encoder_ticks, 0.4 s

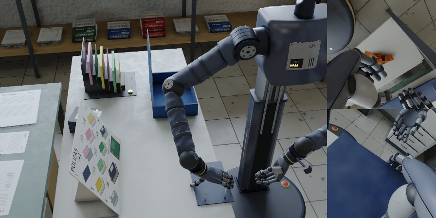R joints -10 56 -16 87 95 -69 -98, 307 -376 796, -6 0 -100, 0 100 0, 96, tips 16 -34 109, 21 124 111, 4 126 111, -13 125 109, -28 117 92. L joints 21 12 -74 89 42 -47 151, 321 -180 826, -1 -98 -21, 0 -21 98, 24, tips 15 -27 124, 21 -66 125, 4 -67 125, -12 -67 122, -28 -69 109. Torso joints 820. Base. Camera 1337 -691 2046, -78 9 -62, 13 99 -2
1937,2689,1864,3033,3129,1264,930,96,16,-34,109,21,124,111,4,126,111,-13,125,109,-28,117,92,2293,2182,1211,3059,2530,1515,3770,24,15,-27,124,21,-66,125,4,-67,125,-12,-67,122,-28,-69,109,820,0,0,2048

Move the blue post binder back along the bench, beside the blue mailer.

1937,2679,1853,3058,3114,1276,954,96,16,-35,108,21,127,109,4,129,109,-13,128,107,-28,119,90,2293,2182,1211,3059,2530,1515,3770,24,15,-27,124,21,-66,125,4,-67,125,-12,-67,122,-27,-69,109,820,0,0,2048
